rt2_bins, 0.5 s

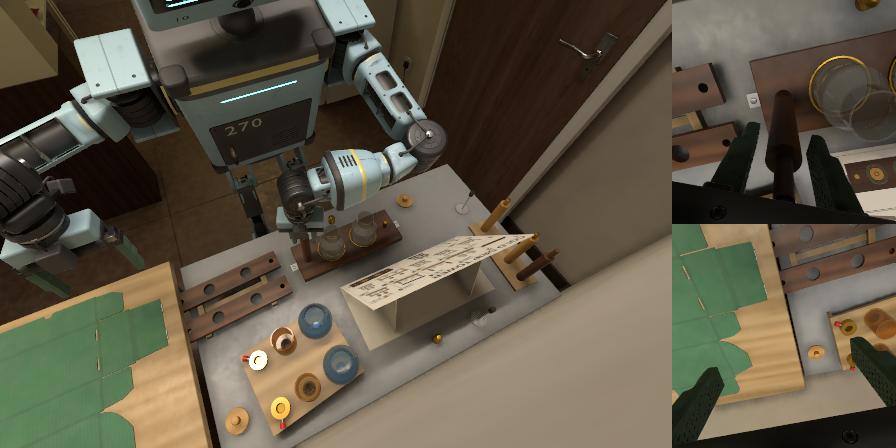R 401 -386 1103, 17 -1 -98, 0 100 -1, 110. L 362 -11 870, 1 0 -100, 42 91 1, 42. Base. Camera 755 -107 1604, -47 23 -86, 43 90 0

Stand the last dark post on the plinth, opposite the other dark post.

0 128 128 128 128 128 128 0 138 142 194 127 128 135 158 128 128 128
